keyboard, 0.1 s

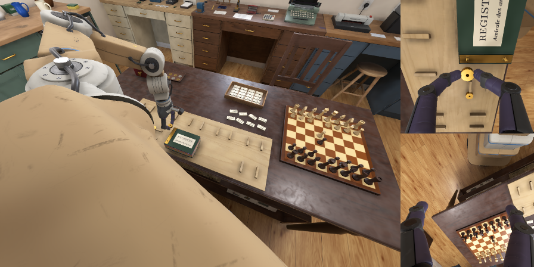R 396 281 -78, 0 100 0, -61 0 79, 126, tips 0 -74 146, 0 74 147. L -149 541 412, -1 100 -1, -34 -2 -94, 17, tips 0 18 146, 0 -16 146. Base. Head 52 56. Camera 632, 0 83 56, 100 0 0

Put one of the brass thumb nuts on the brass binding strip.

L> d1 s1 q1 x15
